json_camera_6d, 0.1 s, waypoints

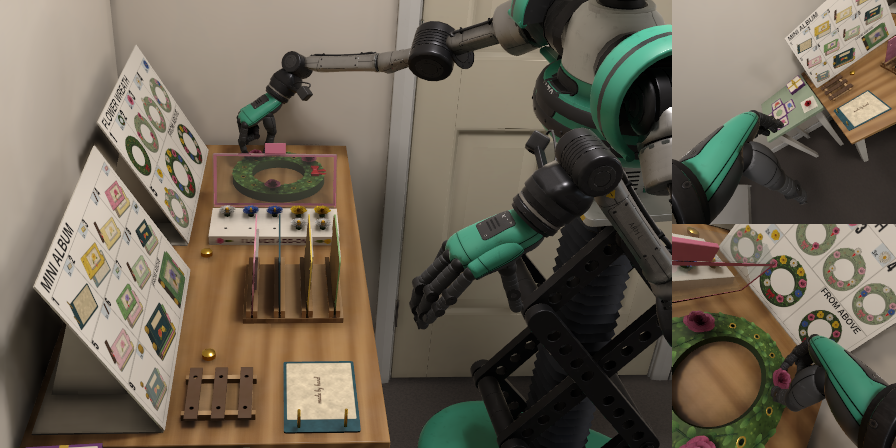R -184 -166 1976, -4 86 51, -93 16 -34, 17, tips 15 24 125, 15 68 125, 6 45 63, -10 42 56, -22 42 51. L 156 96 1010, -3 86 52, 99 -3 12, 96, tips 15 12 123, 21 -106 124, 4 -106 125, -13 -107 122, -28 -104 102. Base. Camera 924, 3 -86 -52
{"right": {"position": [-0.184, -0.166, 1.976], "rotation": [0.374, 0.487, -0.789, -0.927, 0.164, -0.338], "gripper": 0.017, "thumb": [0.015, 0.024, 0.125], "index": [0.015, 0.068, 0.125], "middle": [0.006, 0.045, 0.063], "ring": [-0.010, 0.042, 0.056], "little": [-0.022, 0.042, 0.051]}, "left": {"position": [0.156, 0.096, 1.010], "rotation": [-0.115, -0.516, 0.849, 0.993, -0.031, 0.116], "gripper": 0.096, "thumb": [0.015, 0.012, 0.123], "index": [0.021, -0.106, 0.124], "middle": [0.004, -0.106, 0.125], "ring": [-0.013, -0.107, 0.122], "little": [-0.028, -0.104, 0.102]}, "base": [0.000, 0.000, 0.000]}

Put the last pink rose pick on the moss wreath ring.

{"right": {"position": [-0.185, -0.177, 1.968], "rotation": [0.374, 0.487, -0.789, -0.927, 0.163, -0.338], "gripper": 0.020, "thumb": [0.015, 0.022, 0.124], "index": [0.015, 0.070, 0.125], "middle": [0.006, 0.045, 0.062], "ring": [-0.010, 0.042, 0.056], "little": [-0.021, 0.041, 0.052]}, "left": {"position": [0.156, 0.096, 1.010], "rotation": [-0.115, -0.516, 0.849, 0.993, -0.031, 0.116], "gripper": 0.096, "thumb": [0.015, 0.012, 0.123], "index": [0.021, -0.106, 0.124], "middle": [0.004, -0.106, 0.125], "ring": [-0.013, -0.107, 0.122], "little": [-0.028, -0.104, 0.102]}, "base": [0.000, 0.000, 0.000]}
